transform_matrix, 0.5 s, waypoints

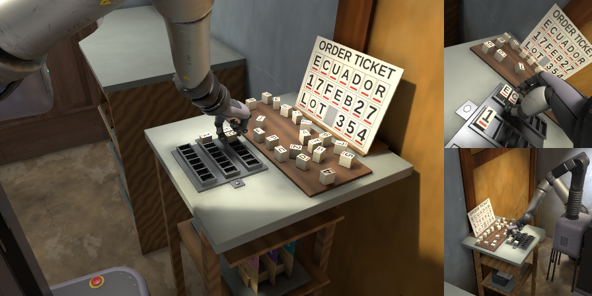R 468 -52 832, -1 18 -98, 100 10 1, 16, tips 12 19 104, 13 58 105, 6 37 56, -8 35 50. Base. Camera 210 -701 1261, 28 78 -55, 93 -36 -2
matrix: -0.099 0.995 -0.011 0.468 0.979 0.100 0.179 -0.052 0.179 0.007 -0.984 0.832; gripper: 0.016; thumb: 0.012 0.019 0.104; index: 0.013 0.058 0.105; middle: 0.006 0.037 0.056; ring: -0.008 0.035 0.050
base: 0.000 0.000 0.000

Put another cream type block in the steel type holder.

matrix: 0.226 0.973 0.039 0.484 0.964 -0.229 0.136 -0.074 0.141 0.007 -0.990 0.869; gripper: 0.019; thumb: 0.012 0.017 0.104; index: 0.013 0.061 0.105; middle: 0.006 0.036 0.062; ring: -0.008 0.034 0.055
